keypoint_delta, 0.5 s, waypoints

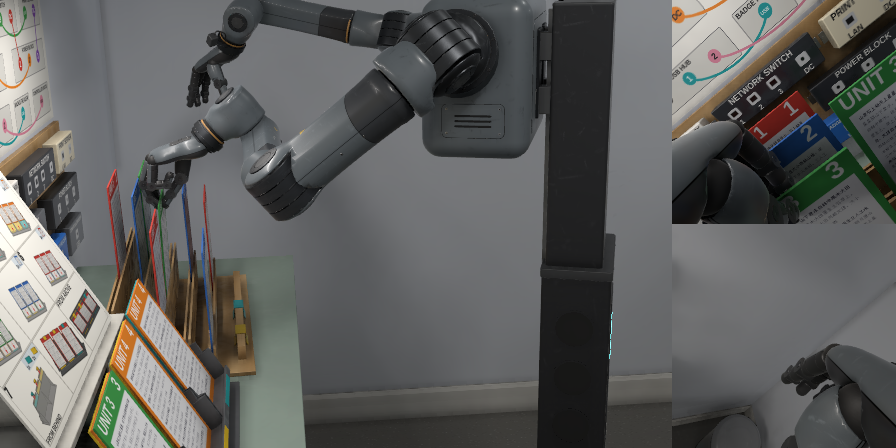R -295 332 2141, 0 100 0, -75 0 66, 96, tips 17 -13 122, 29 106 123, 6 107 125, -18 107 121. L -337 438 1691, -24 97 -3, 96 25 12, 0, tips 16 -40 123, 24 -54 125, 6 -54 124, -13 -41 63. Base. Camera 689, -1 28 96, 100 4 0

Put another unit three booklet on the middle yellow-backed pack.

R500500500501500501500500499 L503467502497500499497499499t506467483i498519491m500516491r500500496 B500500500
